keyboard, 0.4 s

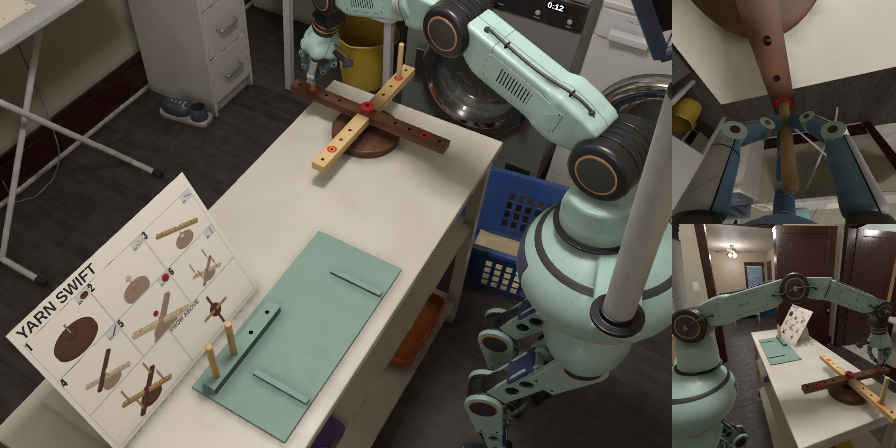R -57 1056 1409, -20 97 15, -95 -15 -29, 7, tips 0 -10 146, 12 6 146, -10 6 146. Base. Camera 1182, 0 76 65, 100 0 0

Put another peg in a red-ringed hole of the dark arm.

> f1 x7 thumb 0 -20 11 index 24 18 20 middle -24 11 18
